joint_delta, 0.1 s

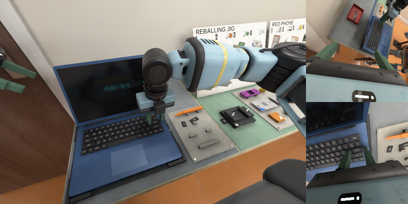R joints 130 34 -92 108 94 -89 75, 488 -124 36, 1 0 -100, -1 -100 0, 37. L joints 134 43 -85 63 -47 86 -52, 634 231 188, -1 -71 -71, -97 -17 18, 110. Torso joints 286. Base. Head -19 44. Camera 228 -27 387, 69 -23 -69, -32 -95 0

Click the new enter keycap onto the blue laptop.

R504502504502505495501500 B500500500
